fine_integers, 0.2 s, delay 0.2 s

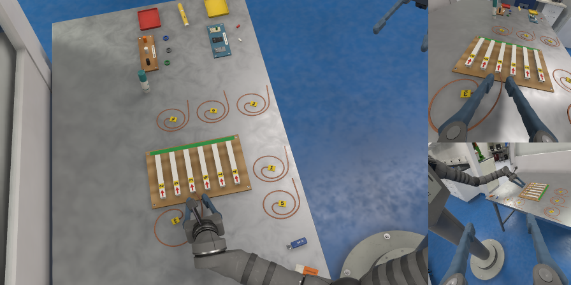R 349 -306 286, 17 89 -43, 98 -21 -6, 124. L 728 263 36, 51 -65 -56, -79 -62 0, 28. Camera 340 752 1326, 28 -45 -85, -91 -42 -8
34932,-30629,28574,-17238,-13366,-10334,12400,72756,26344,3612,22121,-10710,11785,2800

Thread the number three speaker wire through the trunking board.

34942,-30631,28566,-17240,-13371,-10326,12400,71855,26400,2752,21119,-11528,11642,1600
